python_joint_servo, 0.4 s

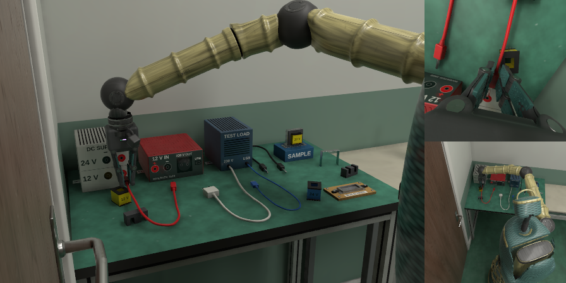R joints 104 9 57 68 115 68 -102, 902 40 58, 2 -2 -100, 47 88 -1, 15. Torso joints 636. Base. Camera 23 639 505, 64 -70 -32, -74 -68 -1
arm.servo_j([1.819, 0.165, 0.991, 1.186, 2.001, 1.194, -1.788])
arm.gripper.move(0.015)
torso.move(0.636)
base.move(0.000, 0.000, 0.000)

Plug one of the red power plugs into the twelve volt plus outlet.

arm.servo_j([1.808, 0.160, 0.992, 1.146, 1.999, 1.199, -1.807])
arm.gripper.move(0.000)
